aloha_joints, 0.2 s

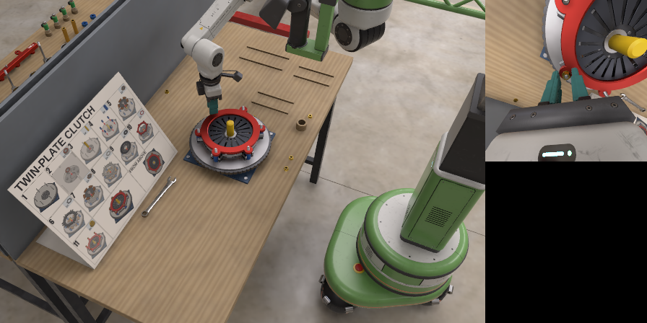R joints 30 92 -113 103 -93 67 -146, 729 146 110, 0 0 -100, -65 76 0, 23. Torso joints 500. Base. Camera 165 1132 1250, 26 -56 -79, -91 -42 0
[0.518, 1.613, -1.963, 1.805, -1.625, 1.177, -2.553, 0.24, 0.500, 0.000, 0.000, 0.000]

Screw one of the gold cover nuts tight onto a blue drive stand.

[0.516, 1.612, -1.964, 1.804, -1.624, 1.176, -2.511, 0.00, 0.500, 0.000, 0.000, 0.000]
